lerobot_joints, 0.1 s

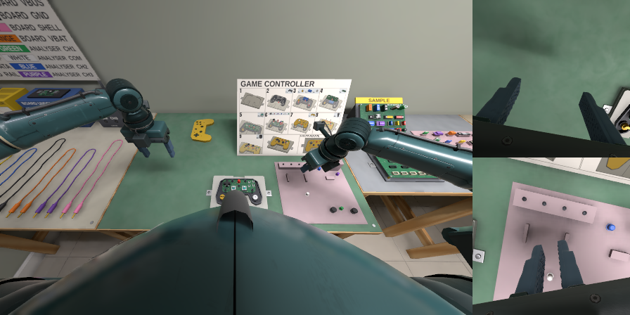R joints 57 64 -74 119 65 -73 30, 420 -252 78, 22 10 -97, 42 -91 0, 18. L joints 75 55 -81 106 81 -89 49, 447 256 129, 0 0 -100, -1 -100 0, 75. Torso joints 418. Base. Head 0 52. Camera 105 -1 535, 62 0 -78, -1 -100 0
{"right_j1.pos": 57.4, "right_j2.pos": 64.4, "right_j3.pos": -73.5, "right_j4.pos": 118.8, "right_j5.pos": 64.5, "right_j6.pos": -72.9, "right_j7.pos": 29.7, "right_grip.pos": 17, "left_j1.pos": 75.4, "left_j2.pos": 55.3, "left_j3.pos": -80.9, "left_j4.pos": 105.5, "left_j5.pos": 81.3, "left_j6.pos": -89.2, "left_j7.pos": 49.0, "left_grip.pos": 68, "t1.pos": 418.0, "forward.pos": 0.0, "left.pos": 0.0, "turn_left.pos": 0.0, "pan.pos": -0.3, "tilt.pos": 51.6}

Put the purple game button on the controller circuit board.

{"right_j1.pos": 54.6, "right_j2.pos": 74.0, "right_j3.pos": -71.7, "right_j4.pos": 116.7, "right_j5.pos": 68.3, "right_j6.pos": -63.2, "right_j7.pos": 18.5, "right_grip.pos": 19, "left_j1.pos": 75.4, "left_j2.pos": 55.3, "left_j3.pos": -81.0, "left_j4.pos": 105.5, "left_j5.pos": 81.3, "left_j6.pos": -89.2, "left_j7.pos": 49.0, "left_grip.pos": 68, "t1.pos": 418.0, "forward.pos": 0.0, "left.pos": 0.0, "turn_left.pos": 0.0, "pan.pos": -0.4, "tilt.pos": 51.6}
